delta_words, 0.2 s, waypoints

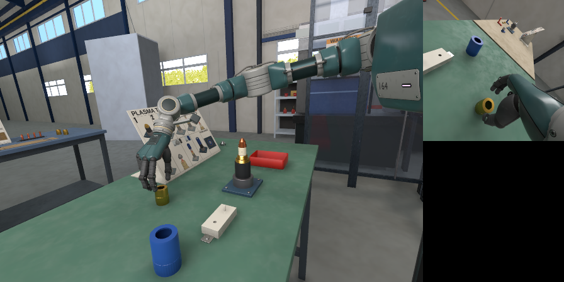R -164 244 534, 0 100 -1, -39 -1 -92, 56, tips 15 12 125, 24 82 125, 6 82 125, -10 40 66, -22 39 59. Base. Camera 1176, -2 24 97, 100 6 0

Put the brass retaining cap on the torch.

R left 1 down 18 away 5 tipaway 0 open 1t500500500i500500500m500500500r500500500l501500499 B500500500
